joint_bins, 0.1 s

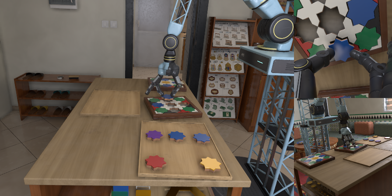R joints 0 41 -1 125 4 14 5, 573 -15 66, 0 0 -100, 98 -17 0, 34, tips 0 -32 175, 30 107 171, 0 26 177, -30 108 170. Torso joints 586. Base. Camera 680 1173 466, 0 -94 -34, -100 -2 4

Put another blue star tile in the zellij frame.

128 129 128 127 129 128 129 33 128 128 128 128 128 128 128 128 128 128 128 128 128 128 128 128
